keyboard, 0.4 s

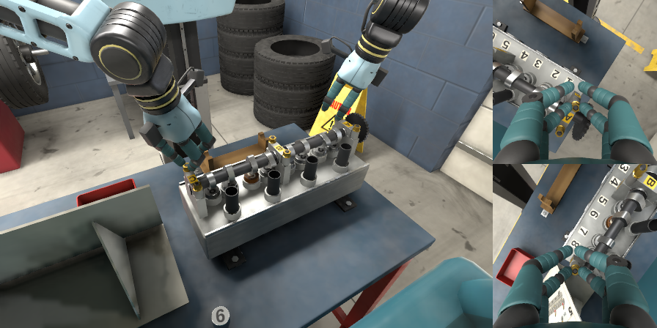R -101 314 379, 14 96 26, 88 0 -48, 1, tips 19 -10 130, 19 7 129, -19 13 130, -19 -12 131. L 199 316 546, -25 96 15, 52 0 86, 4, tips 19 12 130, 19 -8 129, -19 -12 131, -19 14 131. Base. Camera 509, 0 66 75, 100 0 0

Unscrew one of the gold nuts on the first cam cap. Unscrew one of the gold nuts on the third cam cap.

R> x1 thumb 0 -1 1 index 0 2 2 middle 0 2 1 ring 0 -2 1 L> x4 thumb 0 -13 -6 index 0 20 -11 middle 0 19 -11 ring 0 -19 -11
